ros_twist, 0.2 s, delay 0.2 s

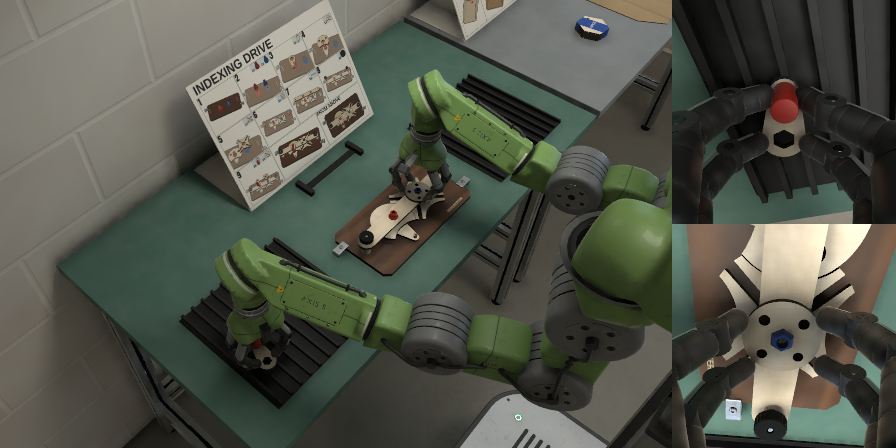R 532 -93 57, 0 0 -100, 99 15 0, 42, tips 18 -30 147, 18 28 147, -18 29 147, -18 -29 147. L 521 392 28, -1 0 -100, -27 -96 0, 10, tips 19 13 145, 18 -13 145, -18 -18 146, -18 19 146. Base. Camera 27 742 1114, 42 -47 -78, -75 -66 0

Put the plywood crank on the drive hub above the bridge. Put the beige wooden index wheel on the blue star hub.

right_twist: {linear: {x: 0.000, y: -0.002, z: 0.039}, angular: {x: 0.00, y: 0.00, z: 0.00}}
right_gripper: {position: 0.046}
right_thumb: {thumb_x: 0.000, thumb_y: 0.000, thumb_z: 0.000}
right_index: {index_x: 0.000, index_y: 0.000, index_z: 0.000}
right_middle: {middle_x: 0.000, middle_y: 0.000, middle_z: 0.000}
right_ring: {ring_x: 0.000, ring_y: 0.000, ring_z: 0.000}
left_twist: {linear: {x: 0.000, y: 0.002, z: 0.037}, angular: {x: 0.00, y: 0.00, z: 0.00}}
left_gripper: {position: 0.000}
left_thumb: {thumb_x: 0.000, thumb_y: 0.000, thumb_z: 0.000}
left_index: {index_x: 0.000, index_y: 0.000, index_z: 0.000}
left_middle: {middle_x: 0.000, middle_y: 0.000, middle_z: 0.000}
left_ring: {ring_x: 0.000, ring_y: 0.000, ring_z: 0.000}
cmd_vel: {linear: {x: 0.000, y: 0.000}, angular: {z: 0.00}}
